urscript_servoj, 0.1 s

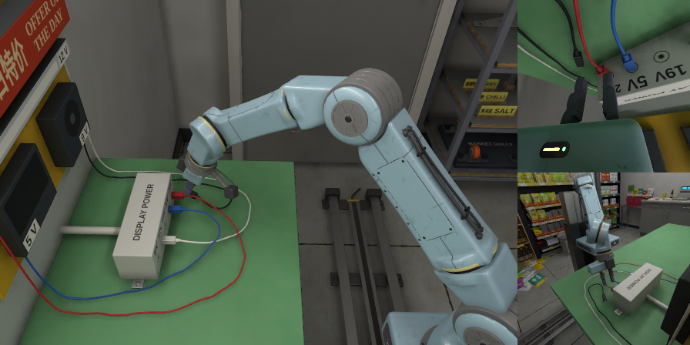R joints 43 45 13 83 -11 38 -26, 613 -353 74, 36 -7 -93, 31 95 5, 25. Torso joints 445. Camera 450 359 821, 0 -72 -70, -100 -2 1
servoj([0.7428, 0.7826, 0.2205, 1.4535, -0.1854, 0.6640, -0.4474])
rq_move(168)
set_torso([0.445])

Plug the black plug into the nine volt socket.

servoj([0.7358, 0.7807, 0.1748, 1.4628, -0.1382, 0.6168, -0.3387])
